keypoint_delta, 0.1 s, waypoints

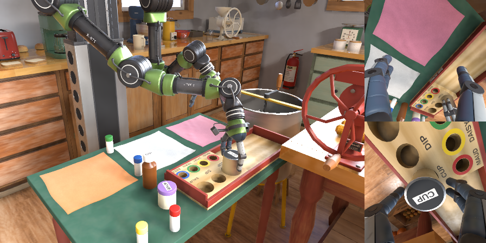R 184 502 808, 0 100 0, -27 0 96, 83, tips 0 -51 145, 12 49 146, -12 50 147. L 120 420 1110, 0 100 0, 96 0 -29, 126, tips 0 75 145, 12 -74 147, -12 -74 147. Base. Camera 582, 1 41 91, 100 -2 0

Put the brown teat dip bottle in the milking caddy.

R496463500501500495499500503t500499500i500500500m500500500 L500500500 B500500500
